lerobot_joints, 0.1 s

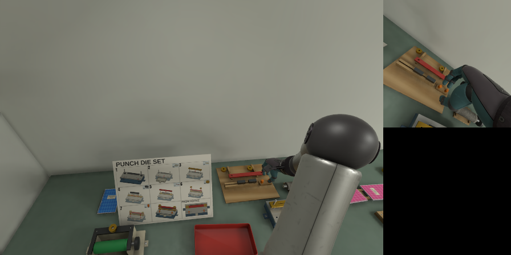R joints 37 40 -1 101 -109 -24 78, 522 -262 150, 0 0 -100, 100 0 0, 26, tips 15 26 124, 24 68 125, 6 68 126, -10 40 66, -21 39 60. Torso joints 767. Base. Camera 28 143 846, 79 -8 -61, -10 -100 0
{"j1.pos": 37.4, "j2.pos": 39.9, "j3.pos": -1.4, "j4.pos": 101.2, "j5.pos": -108.9, "j6.pos": -24.1, "j7.pos": 78.4, "grip.pos": 27, "thumb_x.pos": 15.0, "thumb_y.pos": 26.2, "thumb_z.pos": 124.5, "index_x.pos": 24.2, "index_y.pos": 67.6, "index_z.pos": 125.4, "middle_x.pos": 5.9, "middle_y.pos": 67.5, "middle_z.pos": 125.6, "ring_x.pos": -10.0, "ring_y.pos": 40.3, "ring_z.pos": 65.7, "little_x.pos": -21.2, "little_y.pos": 39.3, "little_z.pos": 59.6, "t1.pos": 766.5, "forward.pos": 0.0, "left.pos": 0.0, "turn_left.pos": 0.0}

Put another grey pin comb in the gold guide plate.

{"j1.pos": 30.3, "j2.pos": 40.4, "j3.pos": 1.1, "j4.pos": 101.6, "j5.pos": -106.2, "j6.pos": -17.6, "j7.pos": 81.6, "grip.pos": 28, "thumb_x.pos": 14.9, "thumb_y.pos": 25.4, "thumb_z.pos": 124.9, "index_x.pos": 24.3, "index_y.pos": 68.5, "index_z.pos": 125.6, "middle_x.pos": 5.9, "middle_y.pos": 68.4, "middle_z.pos": 125.7, "ring_x.pos": -10.1, "ring_y.pos": 40.0, "ring_z.pos": 65.7, "little_x.pos": -21.5, "little_y.pos": 39.3, "little_z.pos": 59.0, "t1.pos": 766.6, "forward.pos": 0.0, "left.pos": -0.1, "turn_left.pos": 0.0}
